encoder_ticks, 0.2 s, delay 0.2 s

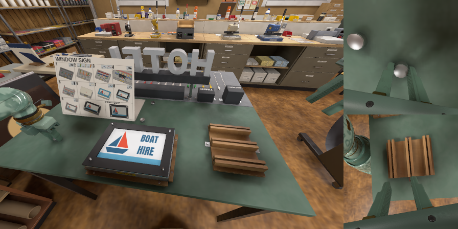R joints 124 81 -83 104 -102 130 -102, 399 -365 275, 1 44 -90, 100 0 1, 35. L joints 62 72 -51 84 113 -110 36, 478 524 16, 0 2 -100, -13 -99 -2, 25. Torso joints 261. Base. Head 0 44. Camera 181 0 450, 72 0 -70, 0 -100 0
3458,2966,1102,3235,893,3529,890,35,2750,2871,1467,3008,3337,797,2461,25,261,0,0,2048,2049,2549

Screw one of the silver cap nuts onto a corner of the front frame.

3459,2967,1102,3236,892,3530,890,35,2782,2879,1469,3020,3372,748,2492,15,261,0,0,2048,2048,2549
